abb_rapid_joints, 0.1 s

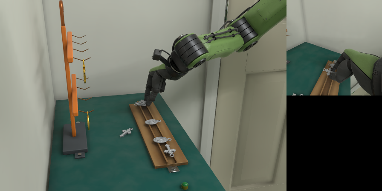R joints 0 43 98 -105 129, 390 -532 54, 28 -23 -93, -57 -82 3, 2, tips 16 33 125, 16 56 126, 6 45 64, -10 42 57. Torso joints 708. Camera 1023 41 438, -67 -63 -40, -68 73 0
MoveAbsJ [-0.4,42.9,98.2,-104.6,129.0], vmax, fine, tool0;
g_MoveTo 1.8;
Set_thumb [15.5,33.5,124.6];
Set_index [16.0,55.8,126.1];
Set_middle [6.4,44.8,63.8];
Set_ring [-9.8,41.9,56.9];
Set_torso [707.6];

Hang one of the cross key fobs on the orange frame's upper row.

MoveAbsJ [-0.3,43.2,98.6,-105.0,129.4], vmax, fine, tool0;
g_MoveTo 0.5;
Set_thumb [15.9,42.1,122.4];
Set_index [17.2,46.5,123.0];
Set_middle [6.4,44.2,64.2];
Set_ring [-9.8,41.2,57.5];
